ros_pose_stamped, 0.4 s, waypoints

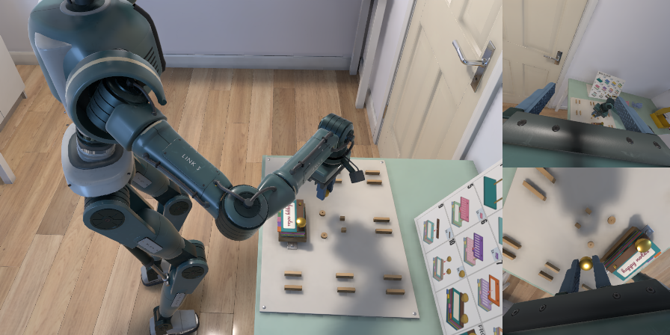R 482 -304 74, 0 2 -100, -86 -52 -1, 23. L 436 99 562, 72 -60 -36, -54 -80 27, 110. Base. Camera 105 -922 915, 19 66 -73, 95 -30 -1
right_pose: {position: {x: 0.4819, y: -0.3036, z: 0.0742}, orientation: {x: -0.870, y: 0.492, z: 0.002, w: 0.007}}
right_gripper: {position: 0.0234}
left_pose: {position: {x: 0.4360, y: 0.0990, z: 0.5618}, orientation: {x: 0.806, y: -0.168, z: 0.500, w: 0.268}}
left_gripper: {position: 0.1100}
base: {forward: 0.0000, left: 0.0000, turn_left: 0.000}

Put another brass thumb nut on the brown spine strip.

right_pose: {position: {x: 0.4353, y: -0.3018, z: 0.0835}, orientation: {x: -0.994, y: 0.110, z: 0.000, w: 0.007}}
right_gripper: {position: 0.0175}
left_pose: {position: {x: 0.4360, y: 0.0991, z: 0.5618}, orientation: {x: 0.806, y: -0.167, z: 0.500, w: 0.268}}
base: {forward: -0.0001, left: 0.0001, turn_left: 0.000}
